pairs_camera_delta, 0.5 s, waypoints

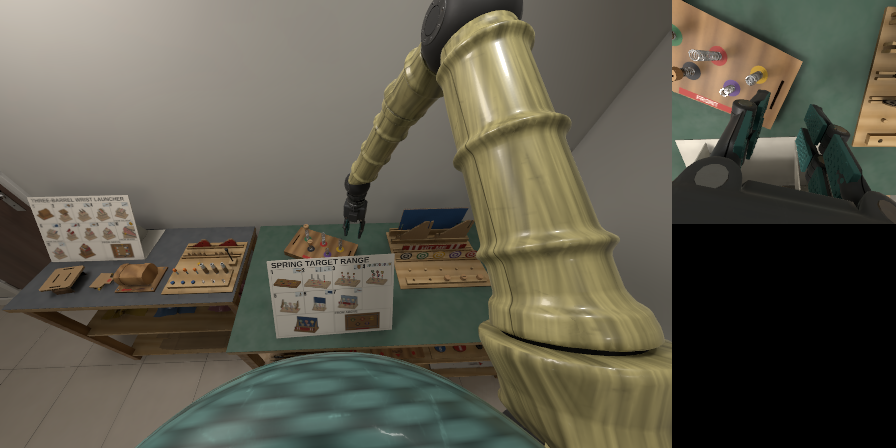R 72 25 917, 0 70 71, 97 18 -18, 42. Base. Camera 1665, 0 -70 -71

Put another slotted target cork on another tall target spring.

position x=+197 y=+27 z=-17 rotation rx=+0.0 ry=-4.4 rz=-5.0 | base forward=+0 left=+0 turn_left=+0.0
